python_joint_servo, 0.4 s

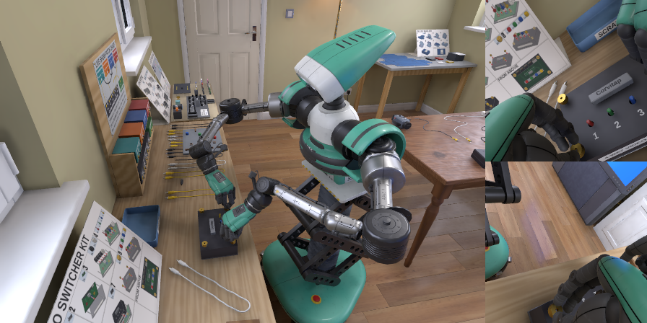R joints 86 38 -83 94 112 -72 -68, 457 -34 82, 1 1 -100, -46 89 0, 4, tips 15 37 124, 24 57 125, 6 57 126, -10 40 66, -21 39 60. L joints 88 58 -90 127 43 -70 71, 485 129 83, 0 -1 -100, -99 11 -1, 4, tips 15 -37 125, 24 -57 125, 6 -57 126, -10 -40 66, -21 -39 59. Torso joints 189. Base. Camera 713 768 805, -31 -78 -54, -93 37 1
right.servo_j([1.506, 0.656, -1.448, 1.638, 1.950, -1.250, -1.180])
right.gripper.move(0.004)
right.move_thumb(0.015, 0.037, 0.124)
right.move_index(0.024, 0.057, 0.125)
right.move_middle(0.006, 0.057, 0.126)
right.move_ring(-0.010, 0.040, 0.066)
right.move_little(-0.021, 0.039, 0.060)
left.servo_j([1.528, 1.010, -1.564, 2.215, 0.744, -1.224, 1.241])
left.gripper.move(0.004)
left.move_thumb(0.015, -0.037, 0.125)
left.move_index(0.024, -0.057, 0.125)
left.move_middle(0.006, -0.057, 0.126)
left.move_ring(-0.010, -0.040, 0.066)
left.move_little(-0.021, -0.039, 0.059)
torso.move(0.189)
base.move(0.000, 0.000, 0.000)

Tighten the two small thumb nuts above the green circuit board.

right.servo_j([1.546, 0.385, -1.478, 1.323, 2.000, -1.691, -1.805])
right.move_thumb(0.016, 0.037, 0.124)
left.servo_j([1.458, 0.734, -1.499, 2.102, 0.691, -1.801, 1.909])
left.gripper.move(0.005)
left.move_ring(-0.010, -0.040, 0.065)
left.move_little(-0.021, -0.039, 0.060)
